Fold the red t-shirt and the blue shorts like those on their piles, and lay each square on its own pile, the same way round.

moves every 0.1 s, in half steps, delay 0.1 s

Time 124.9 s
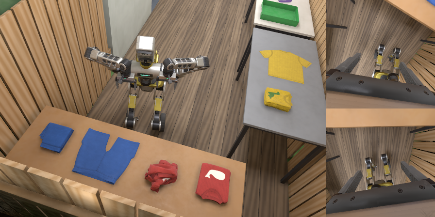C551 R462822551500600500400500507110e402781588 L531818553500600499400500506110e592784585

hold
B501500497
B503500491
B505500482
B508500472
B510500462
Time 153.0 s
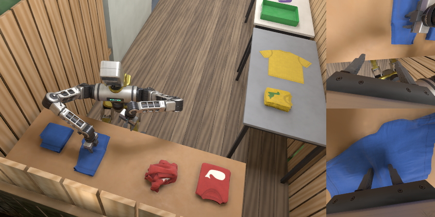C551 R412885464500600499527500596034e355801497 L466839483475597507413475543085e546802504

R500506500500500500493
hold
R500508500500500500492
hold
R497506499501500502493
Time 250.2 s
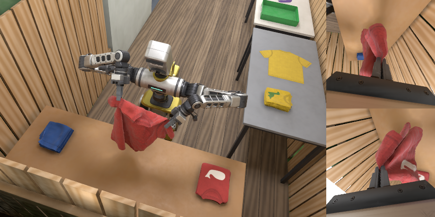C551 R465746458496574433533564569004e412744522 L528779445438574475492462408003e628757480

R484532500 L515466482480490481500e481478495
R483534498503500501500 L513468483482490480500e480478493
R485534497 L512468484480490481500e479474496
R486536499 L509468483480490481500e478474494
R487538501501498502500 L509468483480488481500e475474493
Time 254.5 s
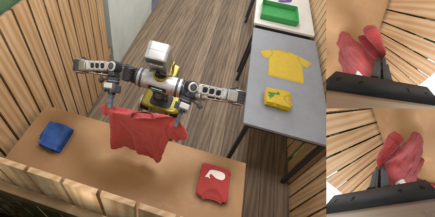C551 R452764459492566426531573562004e400759532 L538764435468566432494427432003e624751479

hold
hold
hold
hold
hold
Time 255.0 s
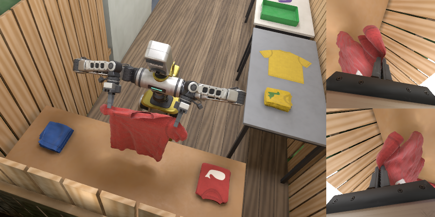C551 R452764459492566426531573562004e400759532 L538764435468566432494427432003e624751479

hold
hold
hold
hold
R492494470495502503500 L491494468497498502500
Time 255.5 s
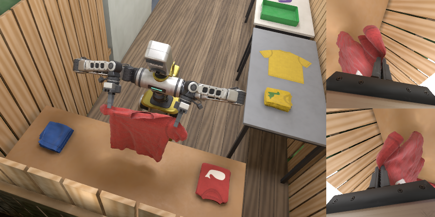C551 R452764459492566426531573562004e400759532 L538764435468566432494427432003e624751479

R483488438492502502500e508496482 L483488438492498502500
R478488422492502502500 L478488422492498502500
R477488423490502503500 L477486423490498503500
R478488425489502504500 L478486425489498504500e473488481
R479490424489502504500 L478490425489498502500
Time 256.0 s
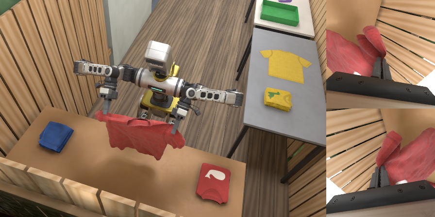C551 R448761445490562422530576557004e402758527 L534762421468562428496423436003e618749475

R479492424490502503500 L479492424489498502500
R479492424490502503500 L479492424490498503500
R479494424489502504500 L479494424490498503500
R479496424489502504500 L478494425490498503500
R478496425490502503500 L478496425489498504500
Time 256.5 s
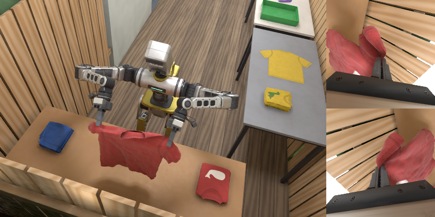C551 R442759425486555417529582550003e405760518 L528759401468555423499418443003e610748468

R478496425489502502500 L479498424489498504500e464500477
R477500421488502503500 L479500420489498504500e459500477
R476502414489502504500 L478498413488498503500
R473502409489502504500e532504459 L476502406488498503500
R473502405486502504500 L475504404489498504500
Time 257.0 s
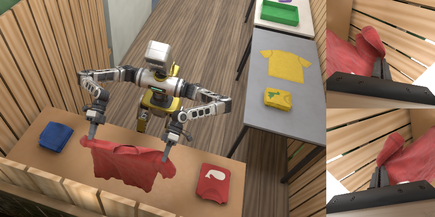C551 R436759401483546413527587541003e413762506 L521759377469546417502413451003e597749460

R473504405486502504490 L473506405489498504500
R472508408489502504500 L475506408488498503500
R475508417489502504500 L477506416488498503500
R481508430488504503500 L481506428487498505500
R484508449488504503500 L486508448487498505500
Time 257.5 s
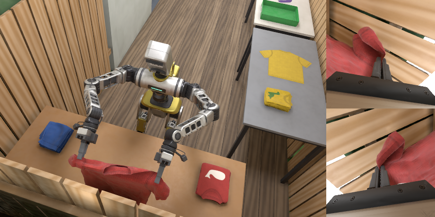C551 R429761379481538409525591533003e423765495 L515761355469538413505409459003e583754453

R491510468489502504500 L493512467488498503500
R498516492 L499518491496498500500
R503524512500500500500 L505524513
R505534529505500497500 L511532531504500500500
R510542541506500499500 L514540540506500499500
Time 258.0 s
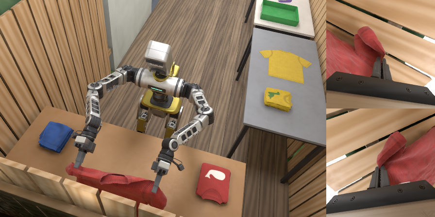C551 R428765373479532407524593526003e426768492 L513765349469532410507407465003e579758450

R513548546506498499500 L514546545506502499500e547496510
R513548546506498499500 L514550545506502499500
R513548546508500498500 L514548545508502498500
R512548544510500497500 L513548543510500497500
R510550545510498497500 L513548546510500497500
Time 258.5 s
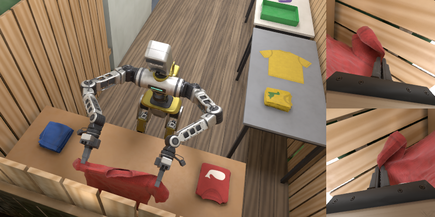C551 R431777385481537409525591532003e415772500 L517777361469537413505409459003e591758453

R511550547508498498500 L513550546510502497500
R514552548508500498500 L514550548510502497500
R514552548510500497500 L515552547508502498500
R512550549510498497500 L514552548508502498500
R512552549511498498500 L514552548510502497500
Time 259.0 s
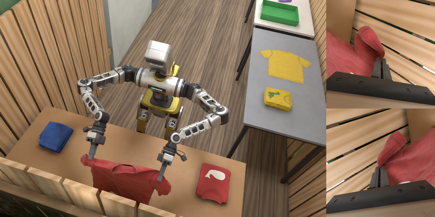C551 R435792399483546413528587540003e406777508 L521792375468546417502413451003e602762455

R514550548511498498500e483508523 L514550548510500497500e524506509
R513548546508500498500e483506523 L514548545510500497500e522506510
R512546544508500498500 L512544544509502499500e521510509
R511546542508498498500 L513546543508502498500
R511544540508498498500 L512544541508502498500
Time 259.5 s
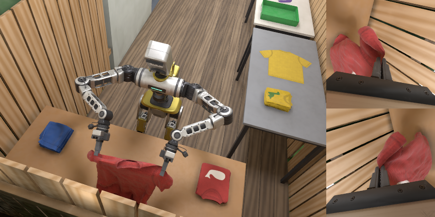C551 R438804410485552416528584547003e402780514 L524804386468552421500417445003e607764457

R512544541508500498500 L512544541508502498500
R512542541508500498500 L511542540508500498500
R510542541508500498500 L511542540508500498500
R510542538508498498500 L511542540508502498500
R510542538508498498500 L511540540508502498500
